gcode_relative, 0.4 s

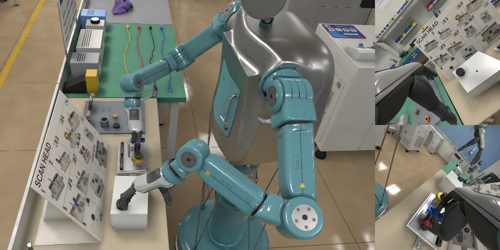R 418 -64 860, 0 0 -100, 5 100 0, 4, tips 18 32 106, 19 59 108, 7 45 63. L 414 317 987, 1 0 -100, -100 6 -1, 96, tips 15 12 123, 21 -106 124, 4 -107 125. Base. Camera 478 917 1775, -19 -74 -64, -98 17 9

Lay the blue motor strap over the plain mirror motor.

T1 G91 G1 X-0.3 Y0.0 Z-9.1 A0.0 B0.0 C0.1 S0.0
